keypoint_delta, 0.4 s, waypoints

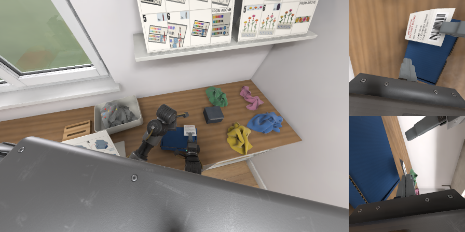R 97 668 277, 5 28 96, 1 -96 28, 0. L 4 651 344, 19 95 24, -5 25 -97, 0. Base. Head 12 58. Camera 808, 0 85 53, 100 0 0

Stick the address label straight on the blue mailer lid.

R447513473508491503509490502 L500500500 B500500500 E501499
